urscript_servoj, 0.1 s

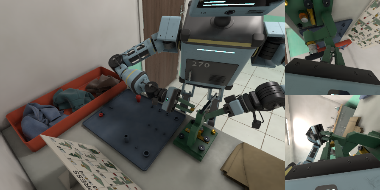R joints 72 59 -70 127 -9 5 -50, 439 -61 209, 35 94 0, 47 -17 -87, 15. L joints 108 43 -83 116 99 -44 -57, 465 16 216, 9 -78 -62, 81 -31 50, 14. Torso joints 410. Base. Camera 961 -68 701, -71 -29 -64, -34 94 -5
servoj([1.2628, 1.0261, -1.2201, 2.2133, -0.1504, 0.0957, -0.8683]) # right
rq_move(221) # right
servoj([1.8799, 0.7564, -1.4417, 2.0183, 1.7204, -0.7687, -0.9961]) # left
rq_move(222) # left
set_torso([0.410])
set_base([0.000, 0.000, 0.0000])

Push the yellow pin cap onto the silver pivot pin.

servoj([1.2614, 1.0209, -1.2162, 2.2233, -0.1507, 0.0653, -0.8680]) # right
rq_move(255) # right
servoj([1.8790, 0.7488, -1.4437, 2.0194, 1.7142, -0.7617, -0.9877]) # left
rq_move(255) # left
set_base([0.000, 0.000, -0.0004])
